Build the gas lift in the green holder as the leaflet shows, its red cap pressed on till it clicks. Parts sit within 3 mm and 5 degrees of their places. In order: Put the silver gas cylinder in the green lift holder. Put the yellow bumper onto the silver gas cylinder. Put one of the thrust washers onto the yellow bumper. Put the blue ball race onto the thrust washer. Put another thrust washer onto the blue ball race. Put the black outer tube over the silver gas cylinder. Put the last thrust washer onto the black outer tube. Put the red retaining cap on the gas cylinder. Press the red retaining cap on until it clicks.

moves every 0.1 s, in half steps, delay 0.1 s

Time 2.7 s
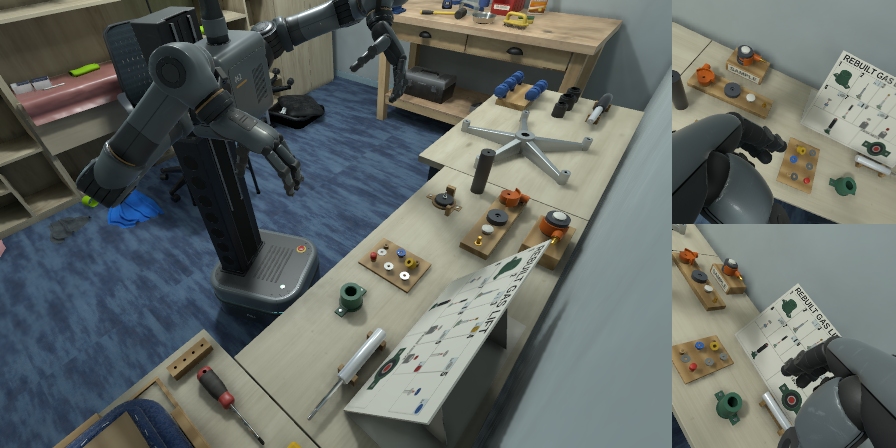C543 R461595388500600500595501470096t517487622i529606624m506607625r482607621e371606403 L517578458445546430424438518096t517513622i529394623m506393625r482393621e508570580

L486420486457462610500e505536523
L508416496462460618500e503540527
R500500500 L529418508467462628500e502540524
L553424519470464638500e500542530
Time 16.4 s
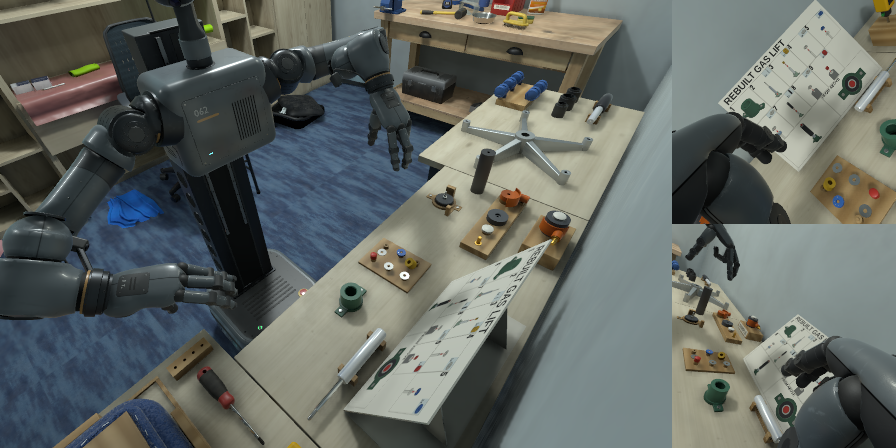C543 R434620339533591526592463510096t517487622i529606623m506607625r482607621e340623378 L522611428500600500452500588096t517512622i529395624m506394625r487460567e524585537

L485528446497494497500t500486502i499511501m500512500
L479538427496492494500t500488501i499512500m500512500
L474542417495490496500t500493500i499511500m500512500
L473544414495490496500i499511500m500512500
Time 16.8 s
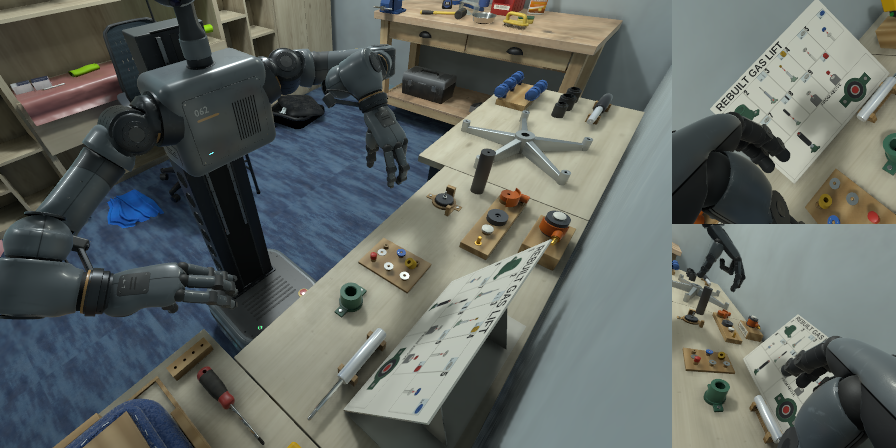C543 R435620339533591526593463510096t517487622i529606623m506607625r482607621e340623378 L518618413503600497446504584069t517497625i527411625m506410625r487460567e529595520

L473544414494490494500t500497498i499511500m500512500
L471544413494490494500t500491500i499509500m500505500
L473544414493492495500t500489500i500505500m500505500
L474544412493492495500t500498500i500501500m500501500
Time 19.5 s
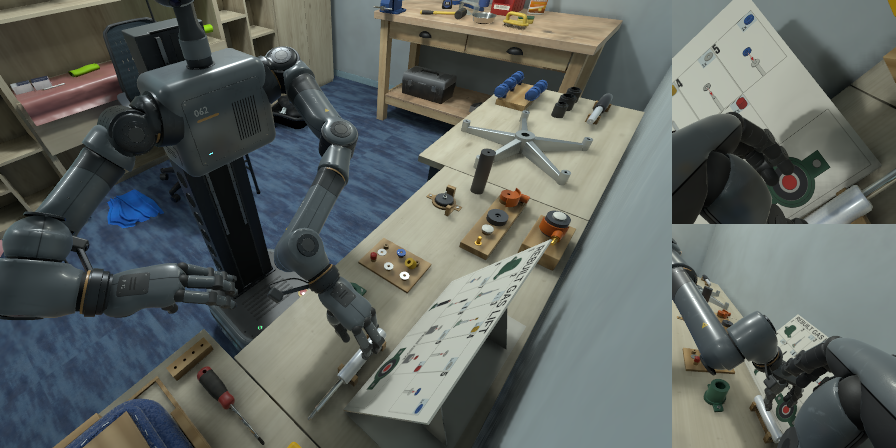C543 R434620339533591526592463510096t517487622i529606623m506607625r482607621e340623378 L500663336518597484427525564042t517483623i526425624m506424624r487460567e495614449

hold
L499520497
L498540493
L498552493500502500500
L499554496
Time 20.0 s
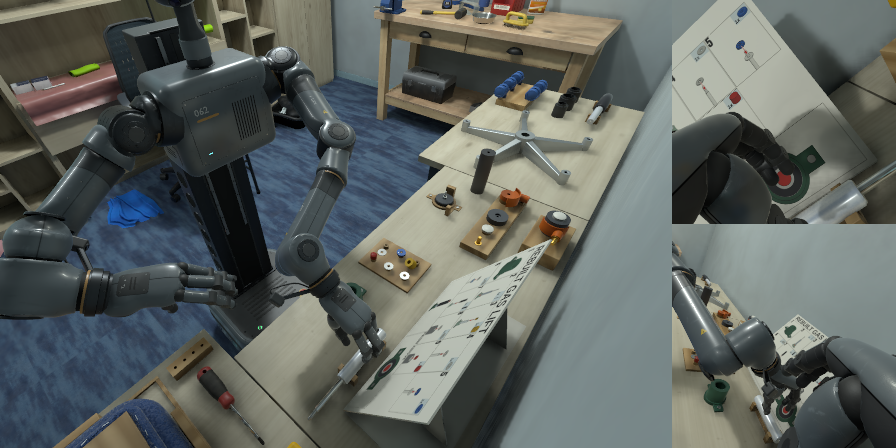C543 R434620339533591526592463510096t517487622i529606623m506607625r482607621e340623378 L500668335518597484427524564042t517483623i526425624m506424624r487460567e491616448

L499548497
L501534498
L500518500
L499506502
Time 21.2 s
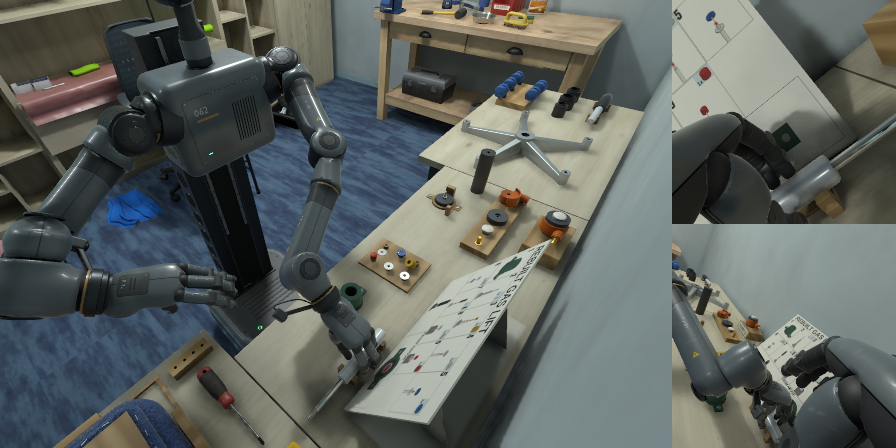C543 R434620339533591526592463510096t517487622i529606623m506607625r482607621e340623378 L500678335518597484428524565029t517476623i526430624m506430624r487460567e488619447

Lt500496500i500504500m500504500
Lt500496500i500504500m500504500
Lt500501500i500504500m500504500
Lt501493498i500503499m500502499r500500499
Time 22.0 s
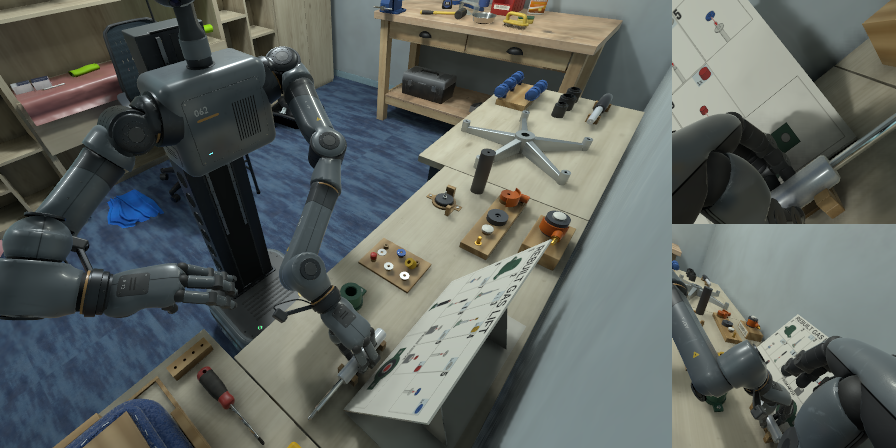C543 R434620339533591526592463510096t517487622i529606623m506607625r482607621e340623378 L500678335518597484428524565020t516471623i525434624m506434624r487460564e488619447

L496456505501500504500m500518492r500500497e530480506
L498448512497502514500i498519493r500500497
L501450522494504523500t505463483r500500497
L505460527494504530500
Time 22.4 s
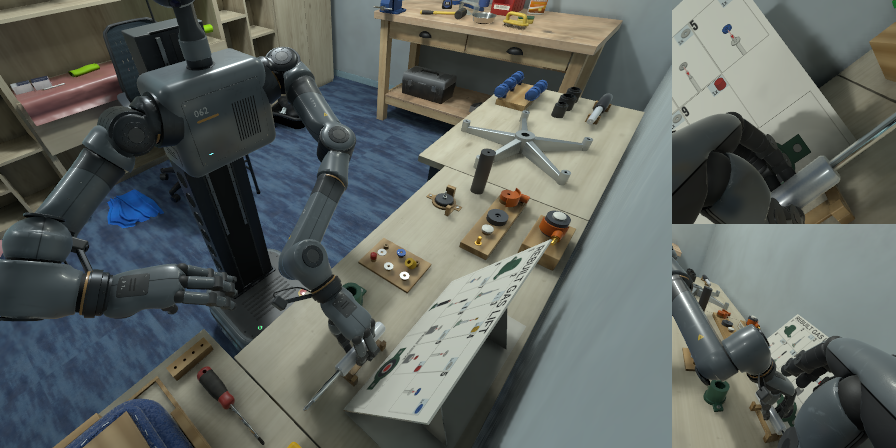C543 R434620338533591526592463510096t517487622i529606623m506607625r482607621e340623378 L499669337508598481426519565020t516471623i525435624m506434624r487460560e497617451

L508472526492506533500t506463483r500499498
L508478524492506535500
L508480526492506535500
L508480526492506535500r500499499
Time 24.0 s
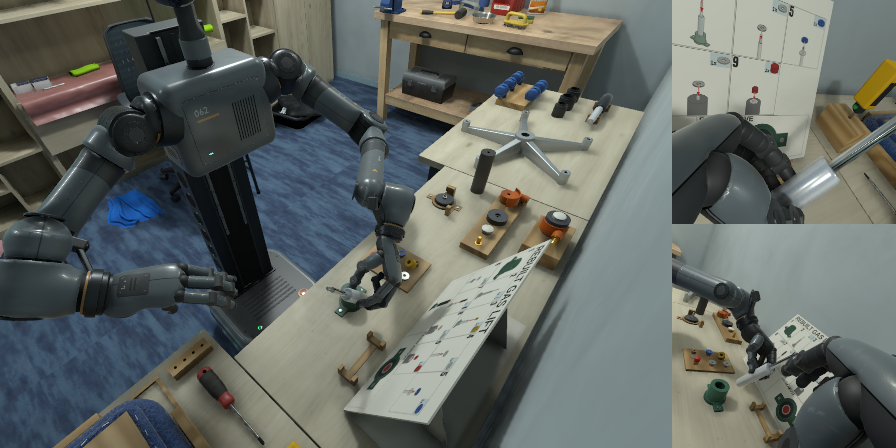C543 R434620338533591526592463510096t517487622i529606623m506607625r482607621e340623378 L503651360422549461446479582020t516471623i525435624m506434624r487458557e517628489

L506480532473508522500
L506480532473506522500
L504480531472506524500
L502480530472506524500
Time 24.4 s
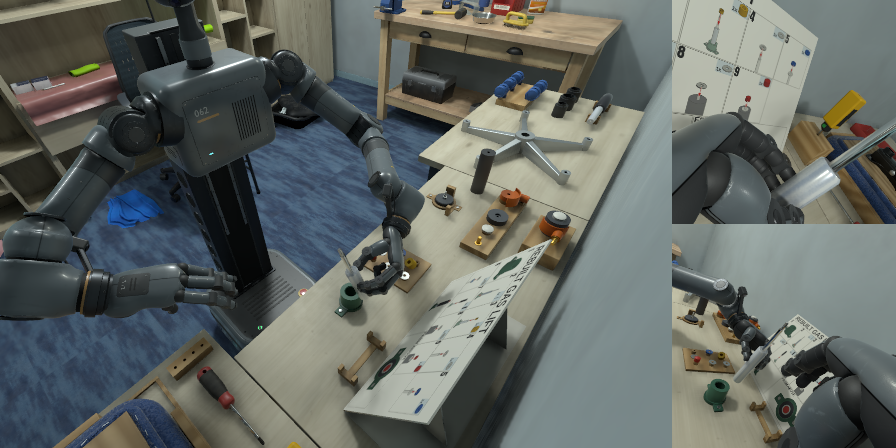C543 R434620339533591526592463510096t517487622i529606623m506607625r482607621e340623378 L504646367413526458454488588020t516471623i525435624m506434624r487458557e514635496

L503482529473506522500
L499490532474508520500
L497502533474506518500
L491520526483504513500t508463483r500499499
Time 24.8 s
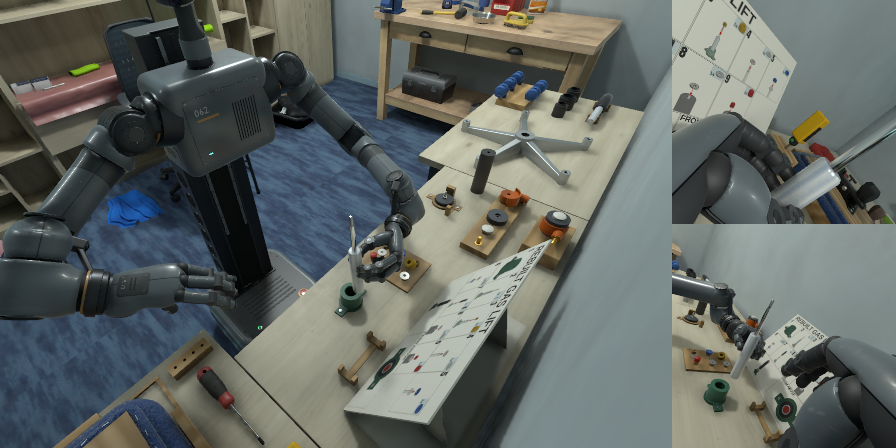C543 R434620339533591526593463510096t517487622i529606623m506607625r482607621e340623378 L504644373409504459458499591020t516471623i525435624m506434624r487458557e506644499

L486532521494502506500
L490522511
hold
hold
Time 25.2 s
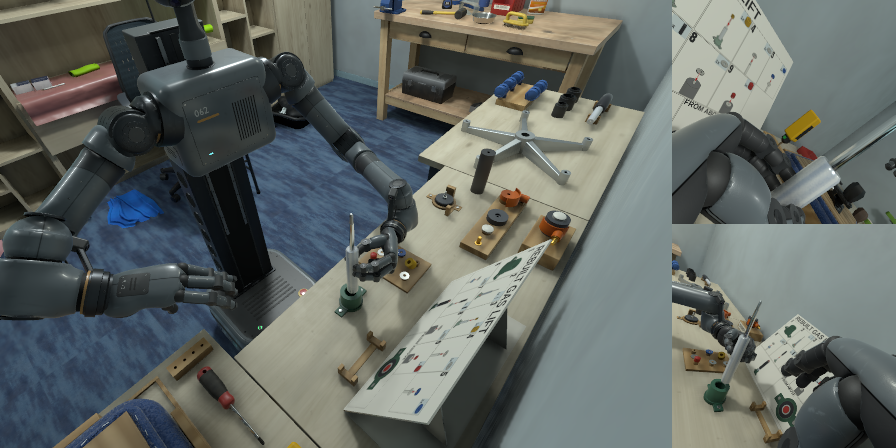C543 R434620339533591526593463510096t517487622i529606623m506607625r482607621e340623378 L502648376409500459459500591020t517471623i525435624m506435624r486457556e503647501

hold
hold
L497498501
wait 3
L496506505e502498507
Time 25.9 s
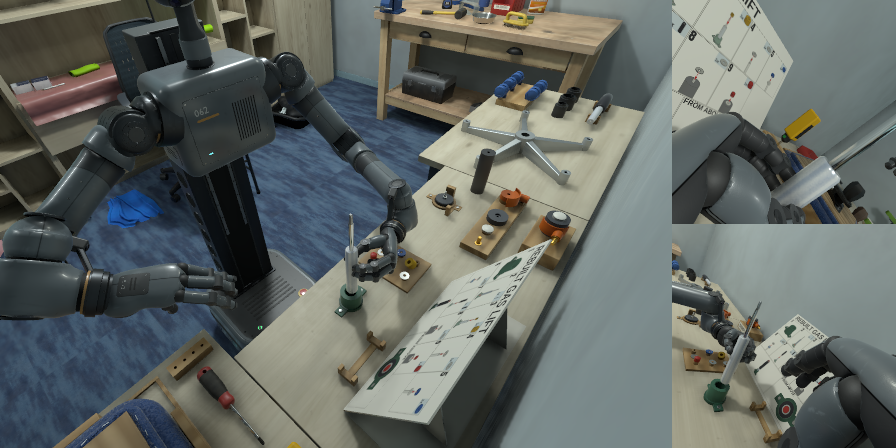C543 R434620339533591526593463510096t517487622i529606623m506607625r482607621e340623378 L502648376409500459459500591020t517471623i525435624m506435624r486457556e503647501

L494514511
L495518509
L499516504500500500500
L499518502
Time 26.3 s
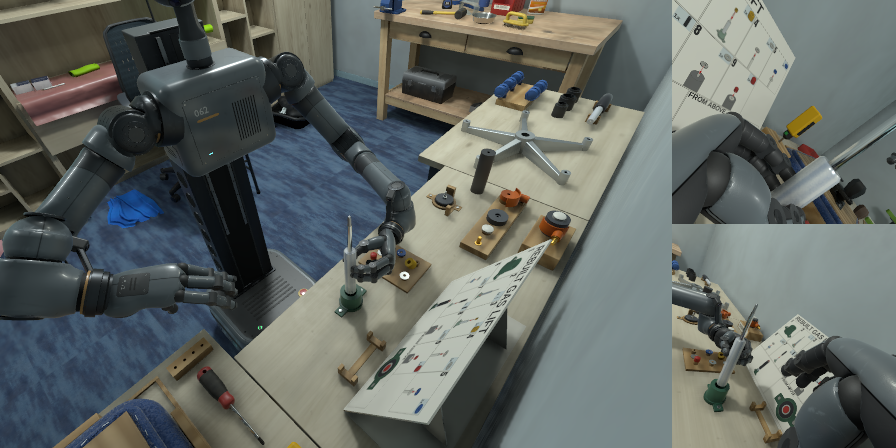C543 R434620339533591526593463510096t517487622i529606623m506607625r482607621e340623378 L501652377409500459459500591020t517471623i525435624m506435624r486457556e502648502

L500520500
L500522500
L499526502
L497526501
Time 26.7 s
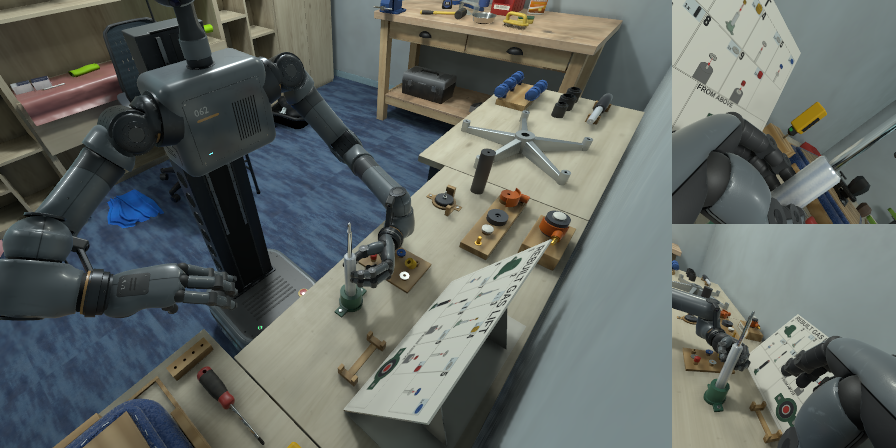C543 R434620339533591526593463510096t517487622i529606623m506607625r482607621e340623378 L501657377409500459459500591020t517471623i525435624m506435624r486457556e500649501

L497524501
L500514500
hold
hold
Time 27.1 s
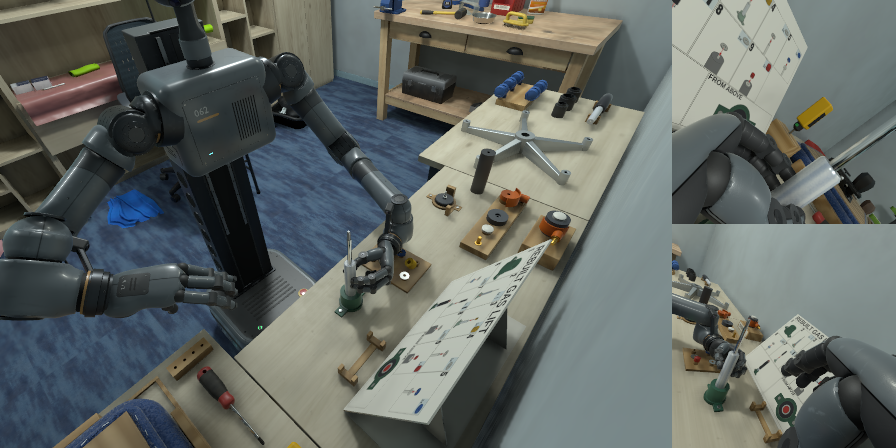C543 R434620339533591526593463510096t517487622i529606623m506607625r482607621e340623378 L501661377409500459459500591020t517471623i525435624m506435624r486457556e499650500

hold
L499498502t503480494i499510497m500509497
Lt501500500i500501500m500501500
Lt500501500i500499500m500499500
Lt500501500i500498500m500498500
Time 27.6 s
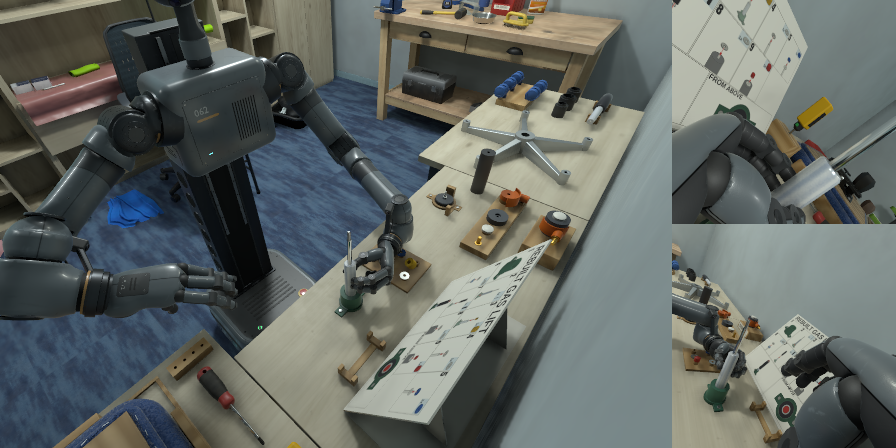C543 R434620339533591526593463510096t517487622i529606623m506607625r482607621e340623378 L501661378409500459459500591023t516474624i525434625m506434624r486457556e499650500

Lt501501500i500498500m500498500
Lt501502500i500497500m500498500
Lt500508500i501491500m500492500r500501504
Li501492500m500492500r500503506
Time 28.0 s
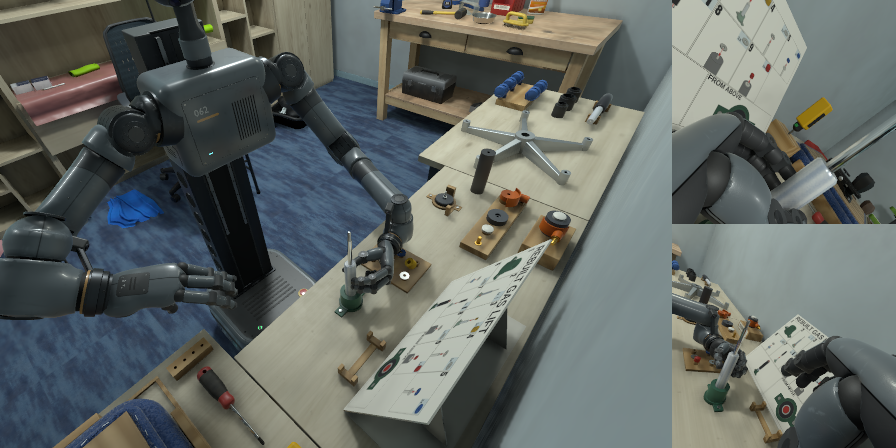C543 R434620339533591526592463510096t517487622i529606623m506607625r482607621e340623378 L501661378409500459459500591028t517475624i526431625m506431624r486457556e499650500

Lt500505500i500496500r500503507
Lm500499500r500501505
L513496507r500500504
L535490515
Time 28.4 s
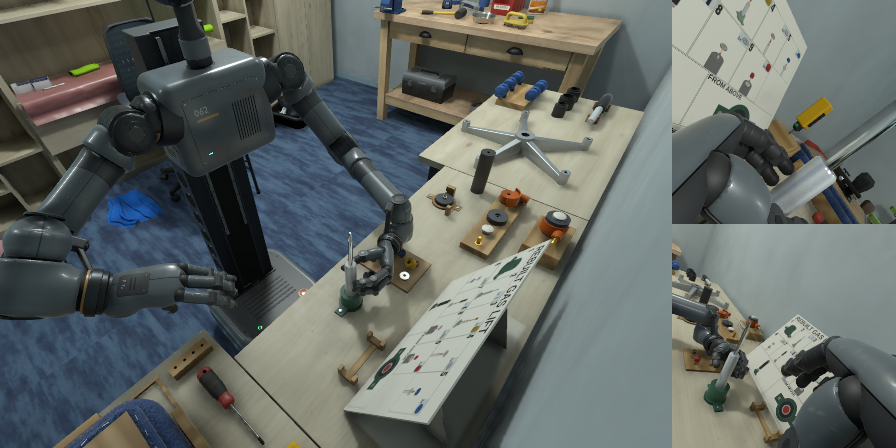C543 R434620339533591526592463510096t517487622i529606623m506607625r482607621e340623378 L501661378409500459459500591041t517482624i526425625m506424624r487460564e499650500

L544478520r500500502
L538468518
L522470510
L509484503
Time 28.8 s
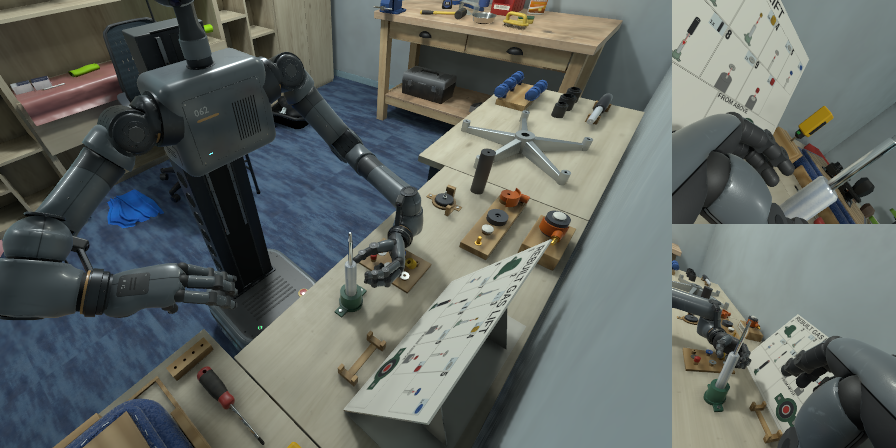C543 R435620339533591526593463510096t517487622i529606623m506607625r482607621e340623378 L509656381409500459459500591041t517482624i526425625m506425624r487460567e502647502

hold
hold
hold
Lt500501500i500499500m500501500
Lt500507501i501491502m500509497
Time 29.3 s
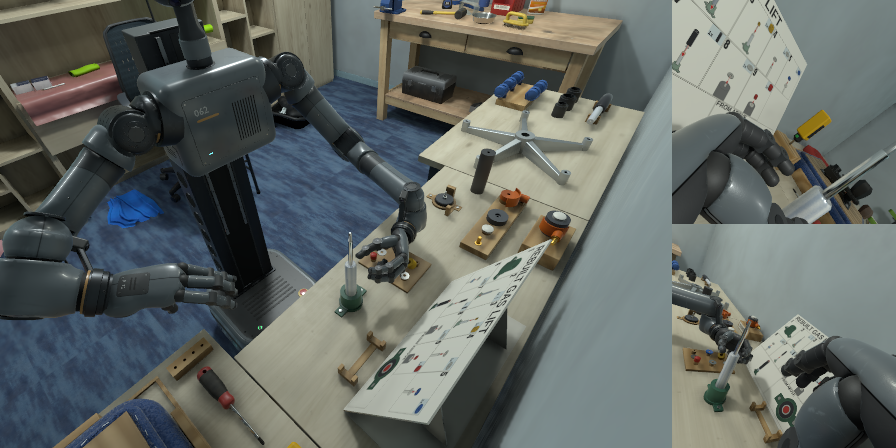C543 R434620339533591526592463510096t517487622i529606623m506607625r482607621e340623378 L510655381409500459459500591041t517482624i526425625m506425624r487460567e503647502

Lt500518501i502481502m500524480
Lt500526499i502476499m500529460
Lt500523497i502480497m500520461
Lm500507477
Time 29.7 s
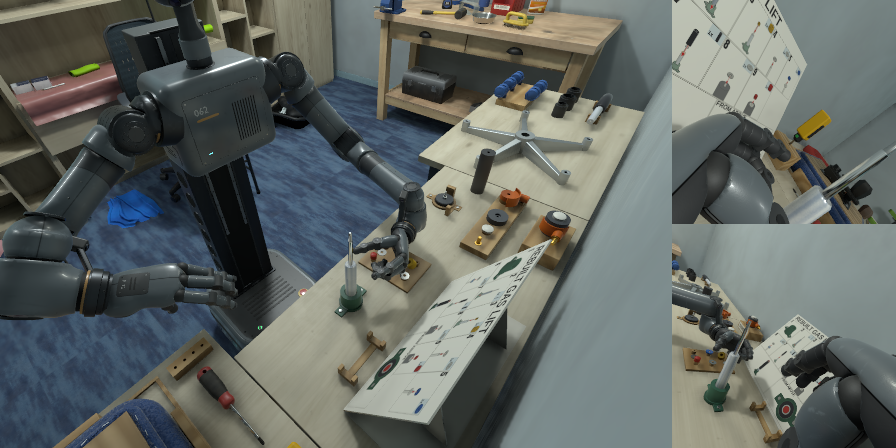C543 R434620339533591526592463510096t517487622i529606623m506607625r482607621e340623378 L510655381409500459459500591063t517507624i529399625m506455587r487460567e503647502

Lm500502492
Lm500500495
Lm500499495
hold
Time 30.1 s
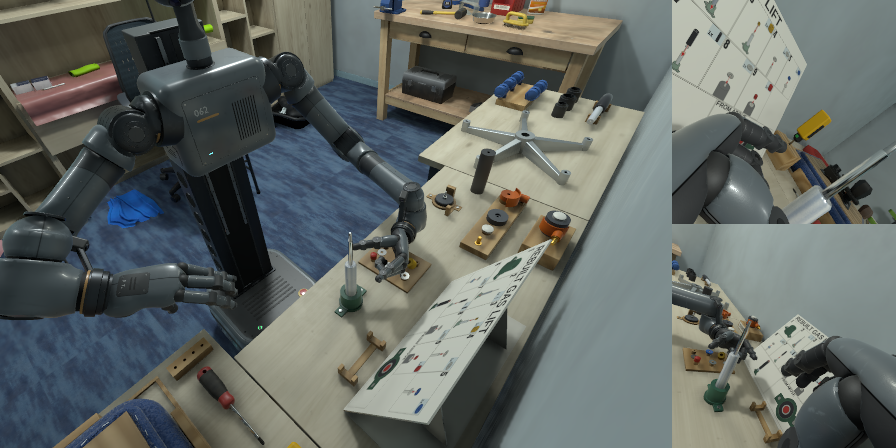C543 R434620339533591526592463510096t517487622i529606623m506607625r482607621e340623378 L510655381409500459459500591071t517512622i529395624m506456576r487460567e503647502

L501498503501500498500t500490502i499503501m500500499
L508498507503500491500t500485502i499509502
L514498509506502483500t500484501i499511501
L521498514509502474500t500488500i499512500e531474515
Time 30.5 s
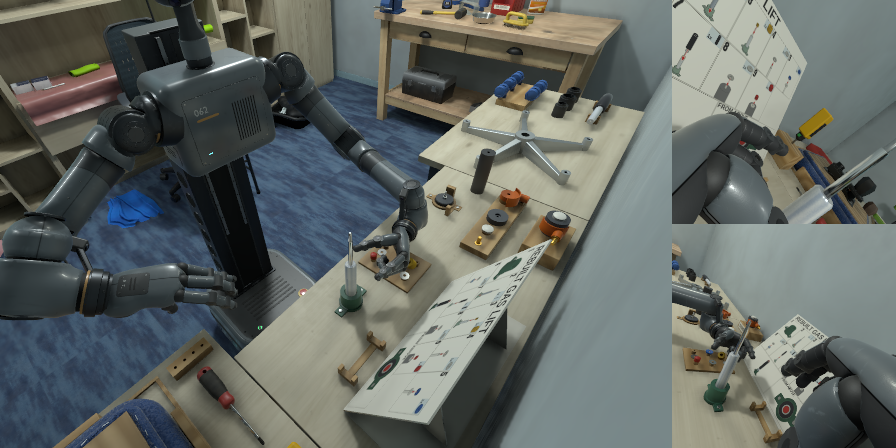C543 R434620339533591526592463510096t517487622i529606623m506607625r482607621e340623378 L511655383409507460460500592052t517499624i528404626m506456575r487460567e505646503

L524498517509504467500t500489500i499510500e535468521
L523498519509504467500t500487500i499511500
L523496519509504467500t500491500i499511500
L524498517510502465500i499510500
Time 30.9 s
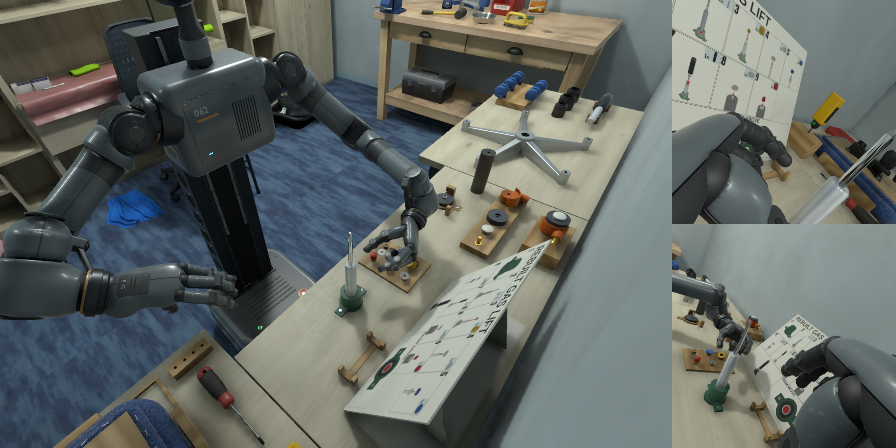C543 R434620339533591526592463510096t517487622i529606623m506607625r482607621e340623378 L516655386413532464463503593031t517484624i527418625m506456575r487460567e512639507

L524496517510502465500i499510500
L524496517512504466500i499505500
L523498519512504466500t500499500i500504500
L523500519510502465500t500497500
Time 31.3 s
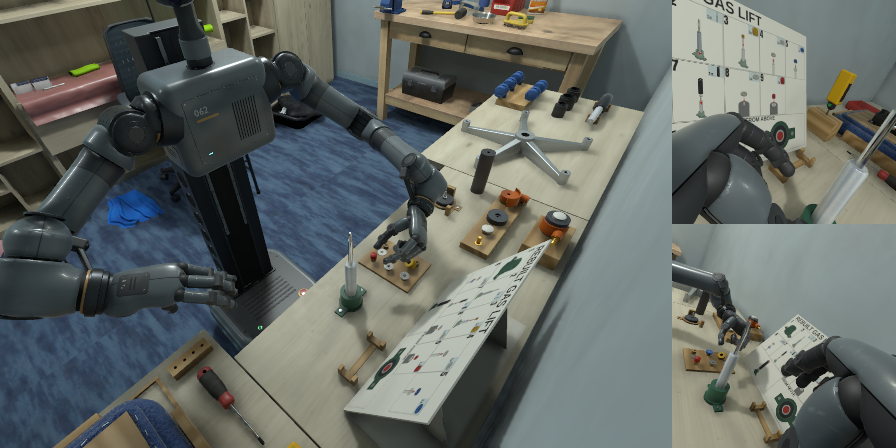C543 R434620339533591526592463510096t517487622i529606623m506607625r482607621e340623378 L522655390424557469466505594025t517483624i526426625m506456575r487460567e517633511

L522500516509502467500t500498500i499505499
L522498516509504467500t500492499i499509498m500500498r500500498
L522498516511504468500t500498500i500499500m500500499r500499500
L521498518512502466500m500500501r500500501
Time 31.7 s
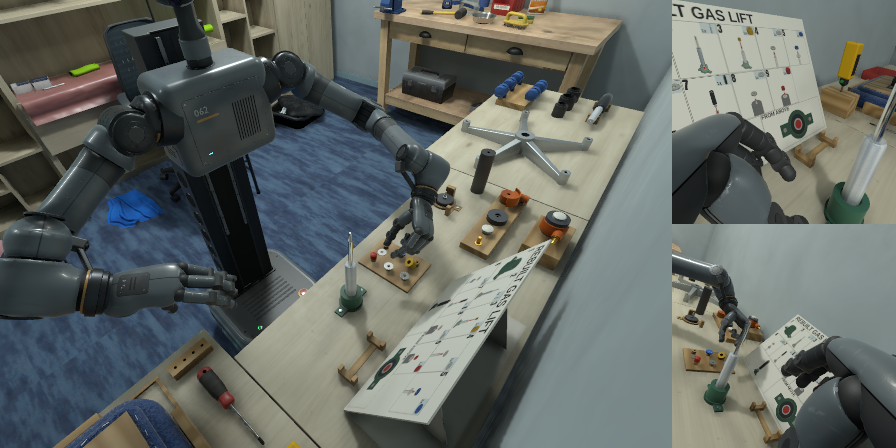C543 R434620339533591526592463510096t517487622i529606623m506607625r482607621e340623378 L528656394440576476469506595017t517477623i525433624m506456574r487460566e520627513

L521498518510502465500m500500501r500500501
L519500517510504465500
L520500516512504466500
L522502516512504466500
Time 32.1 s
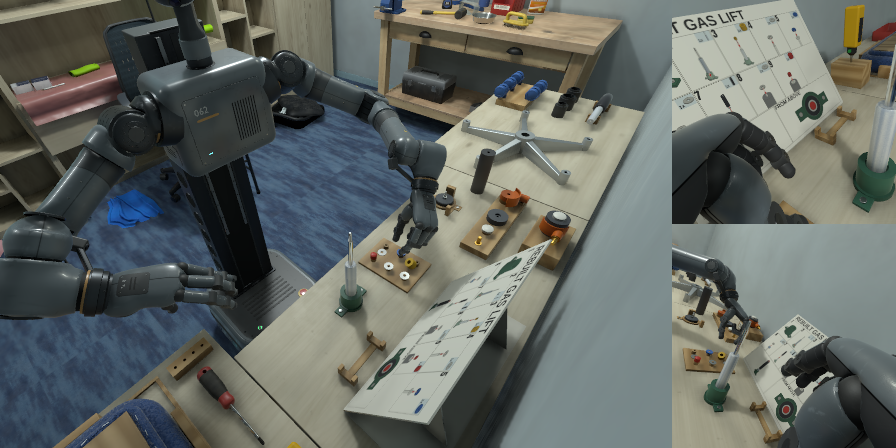C543 R434620339533591526592463510096t517487622i529606623m506607625r482607621e340623378 L533656398461591484473505596021t517479624i526428625m506456575r487460567e523622516

L519502517509504467500
L521500518509502467500
L519502517510502465500
L520510516509504467500
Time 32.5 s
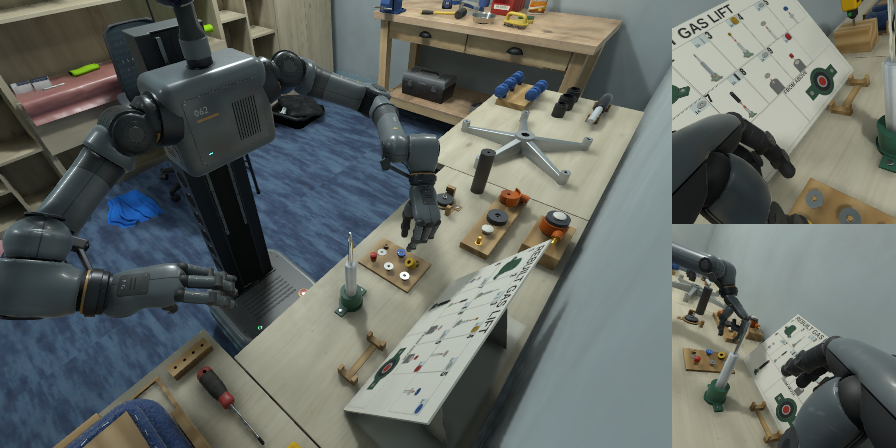C543 R434620339533591526592463510096t517487622i529606623m506607625r482607621e340623378 L538657402485599492476505597021t517479624i526428625m506456575r487460567e524618518

L518522515510502472500
L511536510507502481500
L505542504503500491500
L502528501
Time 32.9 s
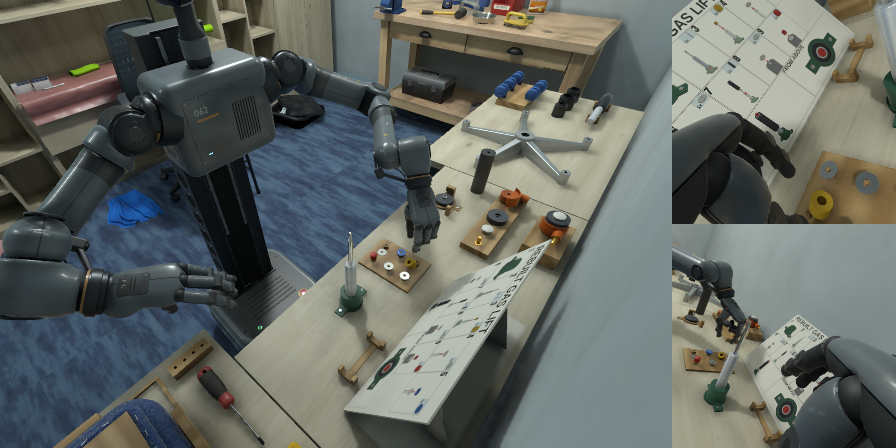C543 R434620339533591526592463510096t517487622i529606623m506607625r482607621e340623378 L541664405500600497478503598021t517479624i526428625m506456575r487460567e523619519

hold
hold
L498502499
L497520490
L496538482
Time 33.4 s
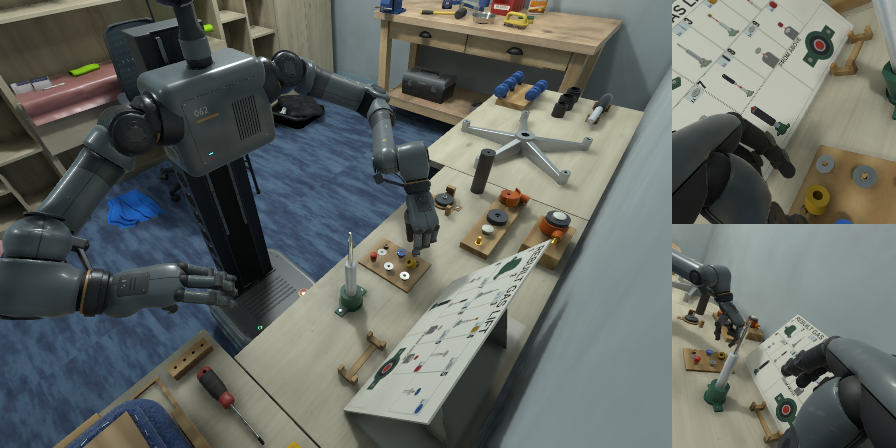C543 R434620339533591526592463510096t517487622i529606623m506607625r482607621e340623378 L541665404500600497478503597021t517479624i526428625m506456575r487460567e523621518

L498544482
L500542487
L499538496
L500530500
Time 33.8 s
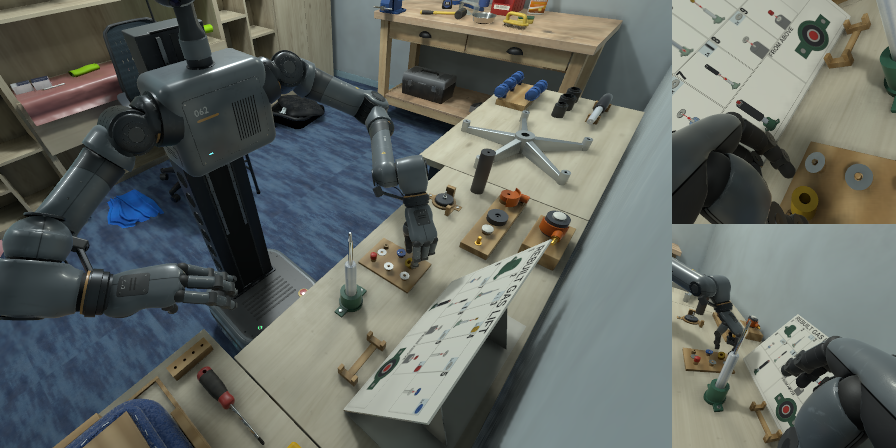C543 R434620339533591526593463510096t517487622i529606623m506607625r482607621e340623378 L541675401500600497478503597021t517479624i526428625m506456575r487460567e521625514

L501516503
hold
L498500499
hold
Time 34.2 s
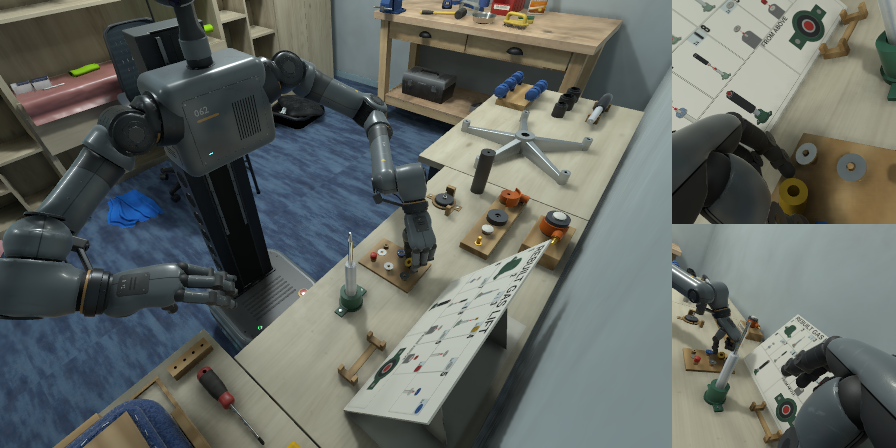C543 R434620339533591526593463510096t517487622i529606623m506607625r482607621e340623378 L541678401500600497478503597021t517479624i526428625m506456575r487460567e521626514

Lt500496500i500503500
Lt500494500i499506500
Lt500494500
Lt500495500i499506500
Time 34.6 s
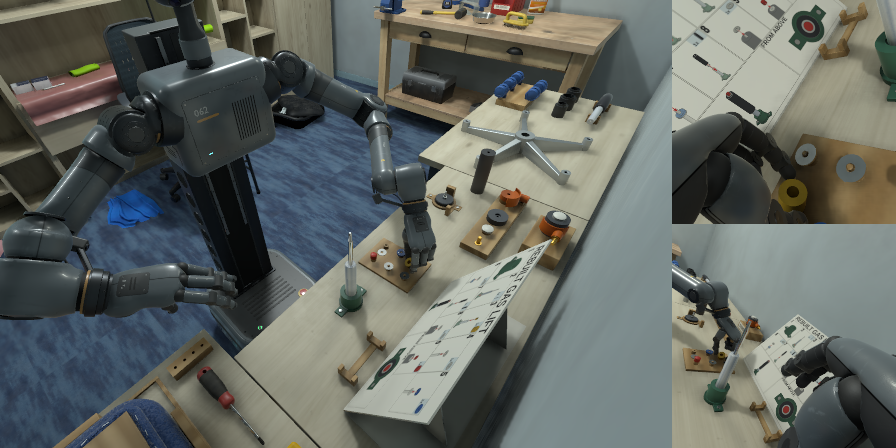C543 R434620339533591526593463510096t517487622i529606623m506607625r482607621e340623378 L541678401500600497478503597013t517474624i525433625m506456575r487460567e521626514

Lt500496500i499506500
Lt500499499i500503499
Lt501495498i500505498m500500498r500500498
Lm500500497r500500497
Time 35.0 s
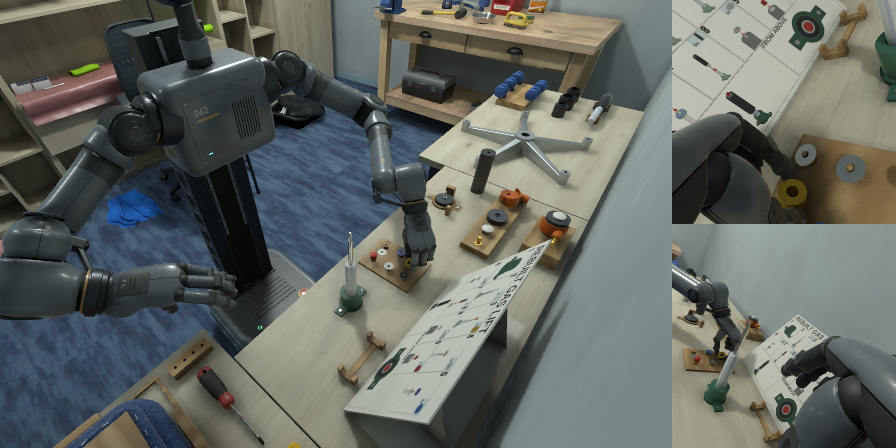C543 R434620339533591526592463510096t517487622i529606623m506607625r482607621e340623378 L541678401500600497478503597011t517473623i525435625m506456574r487460566e521626514

L500498500t501493499i500505499m500500497r500500497
L500484500t501494499m500500497r500500497e508486501
L498466499m500500497r500500497
L496444499499500502500m500500497r500500497
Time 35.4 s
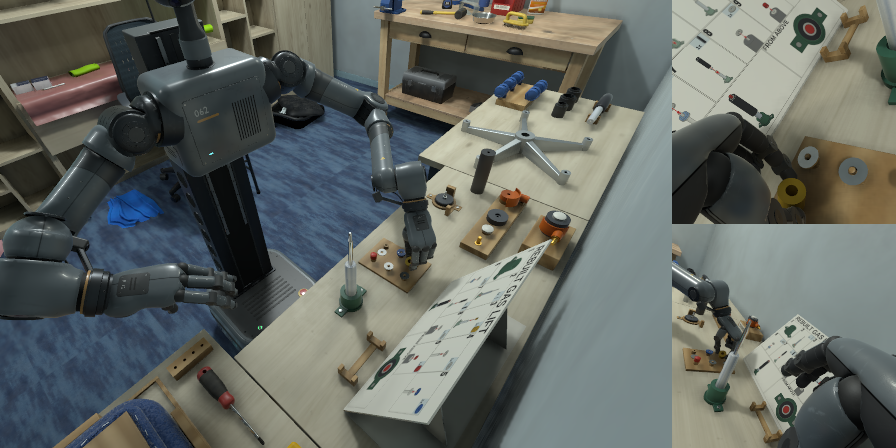C543 R434620339533591526593463510096t517487622i529606623m506607625r482607621e340623378 L541674401500600497478503597010t517472623i525435625m506456570r487460562e522624515

L493426495498496506500
L481416487495488515500m500500498r500499498
L469414480491482525500
L464414477490480528500
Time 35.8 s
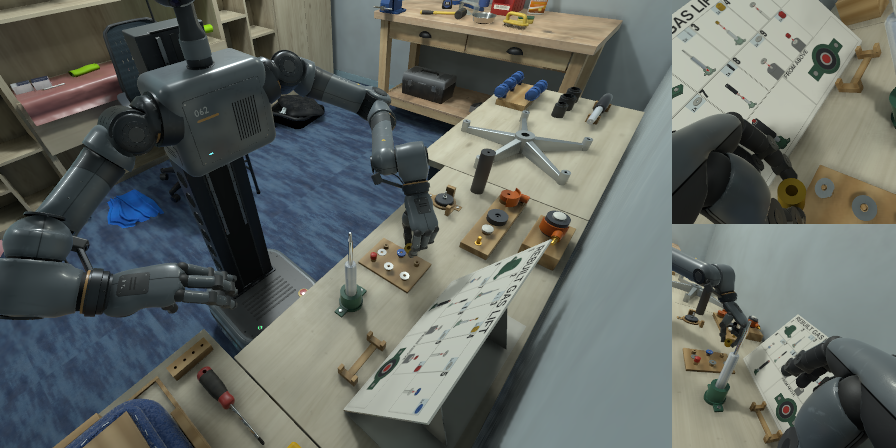C543 R434620339533591526592463510096t517487622i529606623m506607625r482607621e340623378 L537657398490599492470505595010t517472623i525435625m506456568r487459559e524620514

L464420477490480528500
L462422476490478528500
L462420476490478528500
L461422478490478528500
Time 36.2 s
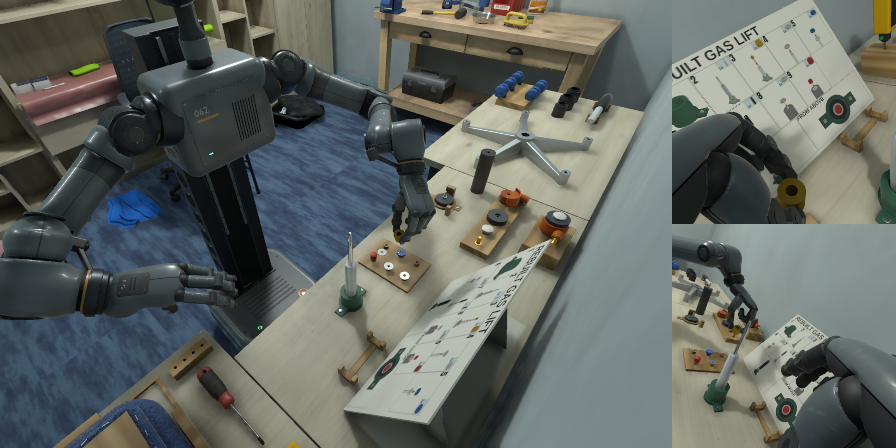C543 R434620339533591526593463510096t517487622i529606623m506607625r482607621e340623378 L528639393472594481454504589010t517472623i525435625m506456567r487459559e525619511

L461422478488478528500
L462424476488478528500
L456426474491480526500
L447444469493484521500
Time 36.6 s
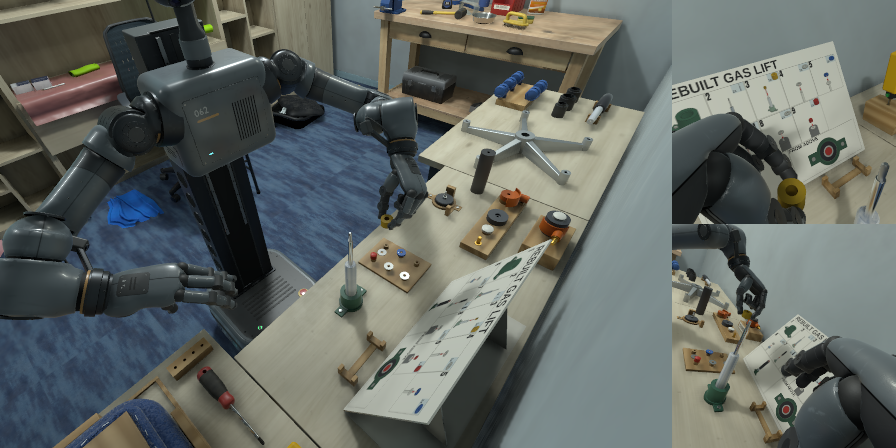C543 R434620339533591526593463510096t517487622i529606623m506607625r482607621e340623378 L519622387457584468439499580010t517472623i525435625m506456567r487459559e525619505

L441466464495490515500
L444486465497494508500
L453498471
L474502484
